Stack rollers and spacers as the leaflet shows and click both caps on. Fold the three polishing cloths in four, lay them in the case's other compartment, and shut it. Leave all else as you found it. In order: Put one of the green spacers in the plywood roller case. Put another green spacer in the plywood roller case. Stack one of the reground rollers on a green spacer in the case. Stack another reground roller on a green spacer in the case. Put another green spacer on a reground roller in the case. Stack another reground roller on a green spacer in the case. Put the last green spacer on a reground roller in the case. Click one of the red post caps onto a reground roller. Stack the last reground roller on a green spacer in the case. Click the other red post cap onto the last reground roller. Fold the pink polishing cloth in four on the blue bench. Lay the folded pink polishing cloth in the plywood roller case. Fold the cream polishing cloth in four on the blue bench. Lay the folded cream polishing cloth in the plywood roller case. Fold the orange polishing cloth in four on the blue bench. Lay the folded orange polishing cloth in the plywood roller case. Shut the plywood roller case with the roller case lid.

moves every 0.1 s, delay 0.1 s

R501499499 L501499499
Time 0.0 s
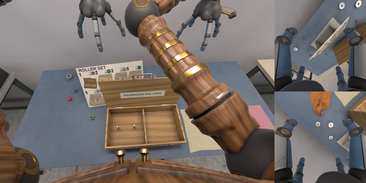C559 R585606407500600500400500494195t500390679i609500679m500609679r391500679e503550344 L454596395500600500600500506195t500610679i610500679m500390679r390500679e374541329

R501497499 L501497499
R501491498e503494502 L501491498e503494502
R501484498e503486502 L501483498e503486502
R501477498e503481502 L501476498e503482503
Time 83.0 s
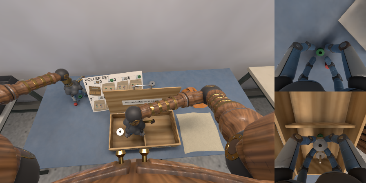C559 R495708300500600500434500425047t500466679i534500679m500533678r466500678e596636324 L376725376500600500600500506053t500536679i536500679m500463679r464500678e346602291

R501502499
R501502499
R501502499
R501501499
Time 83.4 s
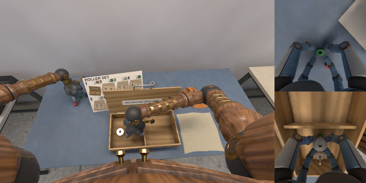C559 R495710300500600499434500425047t500466679i534500679m500533678r466500678e596636324 L376725376500600500600500506053t500536679i536500679m500463679r464500678e346602291

R501501499
R501502499
R501502499t501513494i480498491m501484493r515499494
R501502499
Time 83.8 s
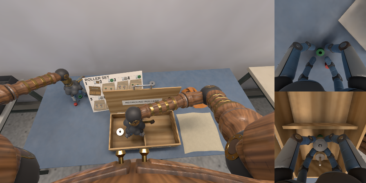C559 R495711300500600499434500425047t500466679i534500679m500533678r466500678e596637324 L376725376500600500600500506053t500536679i536500679m500463679r464500678e346602291

R501501499
hold
hold
R501499499t501510496i485498494m501488495r511500496 L501500499
Rt500503498i495499498m500496498r504500498 L501502499
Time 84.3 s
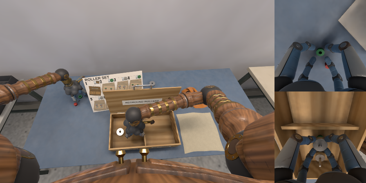C559 R495712300500600499434500425047t500466679i533500679m500533678r466499678e596637324 L376725376500600500600500506053t500536679i536500679m500463679r464500678e346602291

Rt500499500i501500500m500501500r499500500 L501502499
R501499499t500499500i501500500m500501500r499500500 L501502499
Rt500499500i502500500m500502500r498500500 L501501499
Rt500496500i505500500m500504500r496500500 L501500499
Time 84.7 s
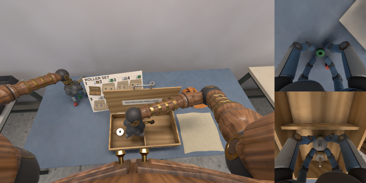C559 R495712300500600499434500425050t500465679i535500679m500535679r465499679e596637324 L375727376500600500600500506053t500536679i536500679m500463679r464500678e346602291

Rt500496500m500505500 Lt500498500i498500500m500503500r502500500
Lt500495500i495500500m500505500r504500500
Lm500505500
Rt500499500 Lt500495500i495500500m500505500r504500500
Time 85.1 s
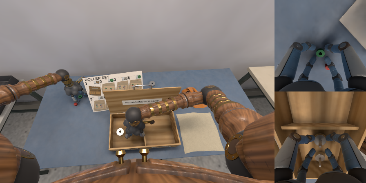C559 R495712300500600499434500425058t500461679i539500679m500539679r461499679e596637324 L375727376500600500600500506049t500534679i535500679m500466679r466500679e346602291

Lt500495500i495500500m500505500r504500500
Rr499501500 Lt500495500i495500500m500505500r504500500
Lt500495500i495500500m500506500r504500500
Lt500495500i495500500m500506500r504500500
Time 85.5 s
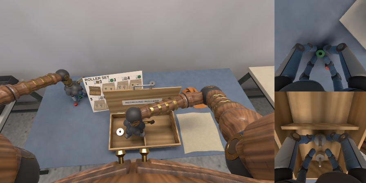C559 R495712300500600499434500425060t500460679i540500679m500540679r461500679e596637324 L375727376500600500600500506036t500527679i529500679m500471679r470500679e346602291

Lt500495500i495500500m500506500r504500500
Lt500495500i495500500m500506500r505500500
Lt500501500i495500500m500501499r505500500
Lt500498499i498500499m500504498r501500499
